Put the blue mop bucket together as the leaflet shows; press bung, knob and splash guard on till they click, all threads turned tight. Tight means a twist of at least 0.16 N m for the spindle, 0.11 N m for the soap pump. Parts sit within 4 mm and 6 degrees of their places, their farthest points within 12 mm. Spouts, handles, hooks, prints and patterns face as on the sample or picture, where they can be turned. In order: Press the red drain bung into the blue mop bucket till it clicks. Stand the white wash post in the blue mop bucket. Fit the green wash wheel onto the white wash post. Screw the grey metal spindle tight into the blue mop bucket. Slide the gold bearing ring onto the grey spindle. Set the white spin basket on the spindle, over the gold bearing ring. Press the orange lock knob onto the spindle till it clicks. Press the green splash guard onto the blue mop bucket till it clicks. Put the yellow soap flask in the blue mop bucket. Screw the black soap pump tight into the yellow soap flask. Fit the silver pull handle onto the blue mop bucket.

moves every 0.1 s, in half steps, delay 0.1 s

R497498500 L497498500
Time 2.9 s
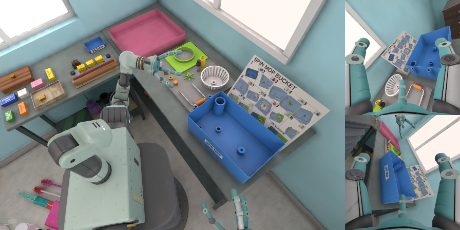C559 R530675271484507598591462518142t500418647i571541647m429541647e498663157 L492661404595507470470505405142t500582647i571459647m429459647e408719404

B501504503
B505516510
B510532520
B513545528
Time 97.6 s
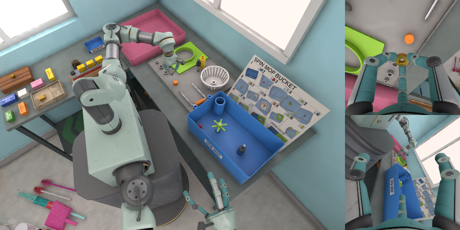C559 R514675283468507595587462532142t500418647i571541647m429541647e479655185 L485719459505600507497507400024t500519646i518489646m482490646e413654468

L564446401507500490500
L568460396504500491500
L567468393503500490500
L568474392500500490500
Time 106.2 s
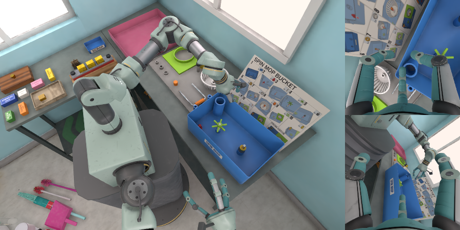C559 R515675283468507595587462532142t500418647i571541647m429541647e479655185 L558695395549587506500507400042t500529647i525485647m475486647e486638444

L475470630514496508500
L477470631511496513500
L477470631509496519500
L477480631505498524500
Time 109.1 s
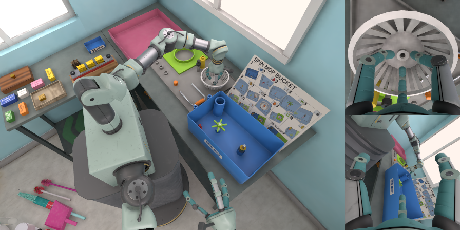C559 R515675283468507595587462532142t500418647i571541647m429541647e479655185 L548738453500600500498500400040t500528647i525486647m476486647e480659451

L498516499
hold
hold
L497498500
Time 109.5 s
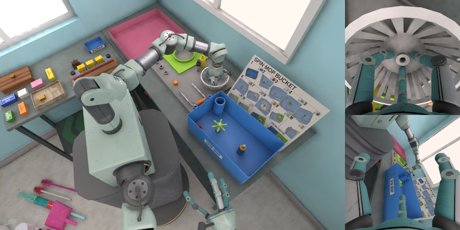C559 R515675283468507595587462532142t500418647i571541647m429541647e479655185 L548741452500600500498500400040t500528647i525486647m476486647e481660451

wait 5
L498498499
hold
hold
L497500500t500495500i496502500m504503500
hold
Lt500495500i496502500m504503500
L496500499t500495500i496502500m504502500
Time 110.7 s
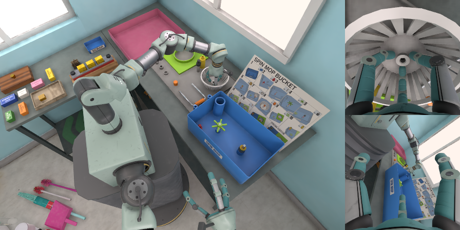C559 R515675283468507595587462532142t500418647i571541647m429541647e479655185 L548741452500600500498500400033t500524647i522488647m479488647e481660451

Lt500499500i496502500m504502500
L497500500t500501500i496502500m500501500
Lt500497499i497501499m503503499
L497498500t500490497i491504496m509505496
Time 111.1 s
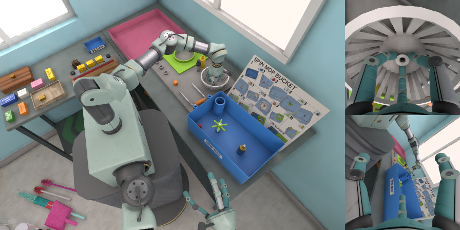C559 R515675283468507595587462532142t500418647i571541647m429541647e479655185 L548741452500600500498500400030t500523647i519489647m480489647e481660451

L497480500t500485494i486507493m516508492
L497456500t500486493i485509491m517510491
L499418502t500487494
L498392499
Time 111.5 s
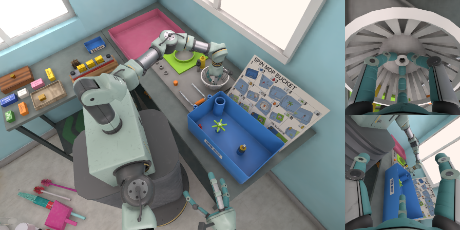C559 R515675283468507595587462532142t500418647i571541647m429541647e479655185 L548738453500600500498500400026t500520646i518489646m481489646e480657452

L497374498500498500500i486510493
L497368498
L498368496
L499368492
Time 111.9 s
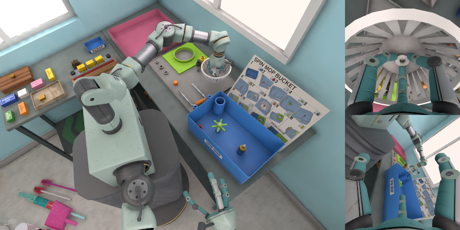C559 R515675283468507595587462532142t500418647i571541647m429541647e479655185 L548717452500600500499500400026t500520646i518489646m481489646e478644452

L501368481500498500500
L504370471
L507378453
L509392433500498500500
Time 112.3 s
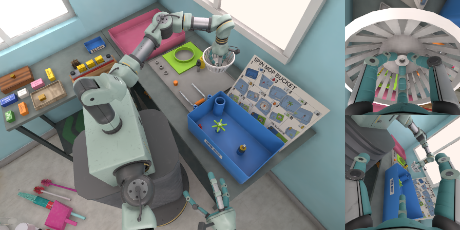C559 R515675283468507595587462532142t500418647i571541647m429541647e479655185 L549695449500600500499500400026t500520646i518489646m481489646e478632449

L514418409
L517448391499498502500
L518482380499498502500
L517506377
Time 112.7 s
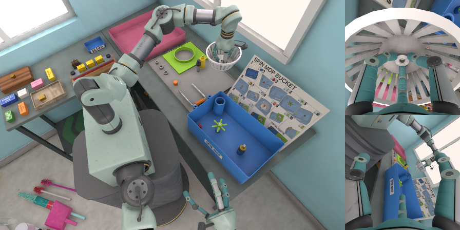C559 R515675283468507595587462532142t500418647i571541647m429541647e479655185 L552682433500600500500500400026t500520646i518489646m481489646e482625443

L517524377500498500500
L519530378
L519534378500498500500
L517534377
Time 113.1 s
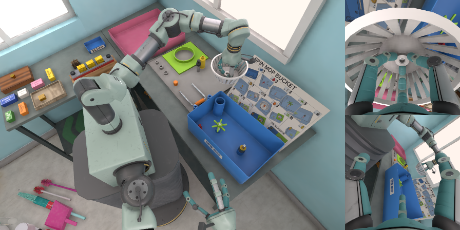C559 R515675283468507595587462532142t500418647i571541647m429541647e479655185 L555685414500600500501500400026t500520646i518489646m481489646e488626438

L517534377498498499500
L517532377498498499500
L518532380
L518532380500498500500
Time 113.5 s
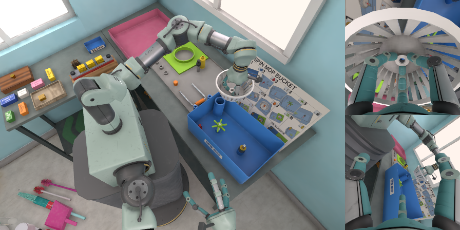C559 R515675283468507595587462532142t500418647i571541647m429541647e479655185 L559692390500600500503500400026t500520646i518489646m481489646e500630425

L518534380
L517534377
L517534377498498499500
L519532378
